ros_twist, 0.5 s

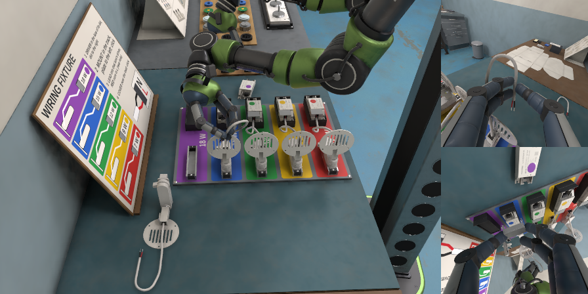R 485 -124 138, -14 63 -76, -98 3 20, 22, tips 0 -20 145, 12 24 147, -12 15 145. L 436 253 191, -56 75 -36, 77 63 10, 0, tips 0 9 146, 12 -9 147, -12 -7 147. Base. Camera 339 898 764, 12 -72 -69, -99 -14 -3

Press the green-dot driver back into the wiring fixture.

right_twist: {linear: {x: 0.000, y: 0.000, z: 0.000}, angular: {x: 0.00, y: 0.00, z: 0.00}}
right_gripper: {position: 0.007}
right_thumb: {thumb_x: 0.000, thumb_y: 0.000, thumb_z: 0.000}
right_index: {index_x: 0.000, index_y: 0.000, index_z: 0.000}
right_middle: {middle_x: 0.000, middle_y: 0.000, middle_z: 0.000}
left_twist: {linear: {x: 0.003, y: -0.003, z: 0.001}, angular: {x: 0.00, y: 0.00, z: 0.00}}
left_gripper: {position: 0.008}
left_thumb: {thumb_x: 0.000, thumb_y: 0.032, thumb_z: 0.007}
left_index: {index_x: 0.000, index_y: -0.027, index_z: 0.006}
left_middle: {middle_x: 0.000, middle_y: -0.031, middle_z: 0.005}
cmd_vel: {linear: {x: 0.000, y: 0.000}, angular: {z: 0.000}}
